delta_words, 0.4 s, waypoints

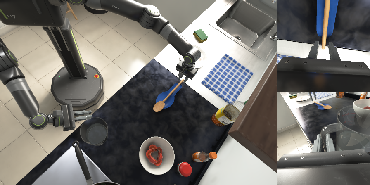R -160 785 230, 90 34 28, 30 -1 -95, 12. L 355 837 483, 11 99 -9, -74 14 66, 28. Camera 1779, 10 91 41, 99 -10 0

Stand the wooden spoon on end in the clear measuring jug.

R down 1 tipaway 0 close 3 L right 3 down 24 near 2 tipaway 0
